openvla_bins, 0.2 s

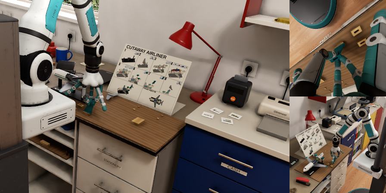R -252 23 1368, -13 91 38, 52 -27 81, 10, tips 0 -14 147, 112 -37 130, 7 10 147, -8 11 147, -113 -37 129. Base. Camera 661, 13 -91 -39

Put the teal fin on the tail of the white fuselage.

128 128 128 128 128 128 0 128 140 119 124 129 132 122 119 120 134 119 120 132 129 131 128 128 128
